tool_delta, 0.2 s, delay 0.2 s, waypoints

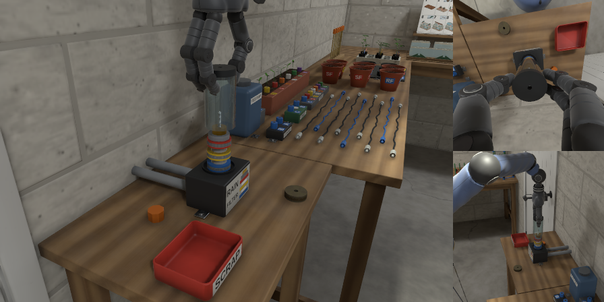R -8 140 612, -1 100 0, -63 0 -78, 50, tips 0 -36 176, 15 36 178, -15 36 178. Camera 398, 1 42 91, 100 -2 0

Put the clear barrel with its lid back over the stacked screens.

R500500561500500500486t500511498i500492498m500490498
